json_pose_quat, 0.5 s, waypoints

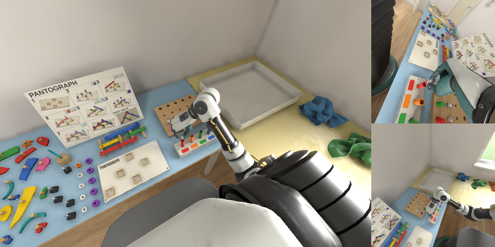R 363 -188 133, 0 0 -100, 26 96 0, 1, tips 15 35 124, 16 57 125, 7 45 63, -10 43 56, -22 42 51. Base. Head -29 54. Camera 68 -39 702, 50 -28 -82, -48 -88 1
{"arm": {"position": [0.363, -0.188, 0.133], "rotation": [0.001, -0.133, -0.991, 0.000], "gripper": 0.001, "thumb": [0.015, 0.035, 0.124], "index": [0.016, 0.057, 0.125], "middle": [0.007, 0.045, 0.063], "ring": [-0.010, 0.043, 0.056], "little": [-0.022, 0.042, 0.051]}, "base": [0.000, 0.000, 0.000], "head": [-0.503, 0.934]}

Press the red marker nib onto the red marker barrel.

{"arm": {"position": [0.361, -0.191, 0.124], "rotation": [-0.006, -0.132, -0.991, -0.020], "gripper": 0.000, "thumb": [0.016, 0.044, 0.121], "index": [0.018, 0.048, 0.122], "ring": [-0.010, 0.044, 0.056]}, "head": [-0.503, 0.932]}
